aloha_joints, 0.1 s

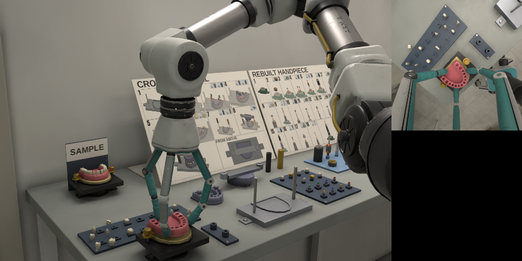R joints 13 127 -7 127 -64 65 74, 385 -339 63, 4 -4 -100, -71 70 -6, 54, tips 0 -33 198, 30 16 198, -30 16 199. Torso joints 213. Base. Camera 390 366 417, -6 -97 -25, -100 6 1
[0.219, 2.218, -0.115, 2.221, -1.125, 1.132, 1.292, 0.31, 0.000, -0.033, 0.198, 0.030, 0.016, 0.198, -0.030, 0.016, 0.199, 0.213, 0.000, 0.000, 0.000]

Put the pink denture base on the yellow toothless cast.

[0.208, 2.222, -0.115, 2.229, -1.140, 1.117, 1.309, 0.22, 0.000, -0.027, 0.197, 0.019, 0.011, 0.197, -0.019, 0.010, 0.196, 0.213, 0.000, 0.000, 0.000]
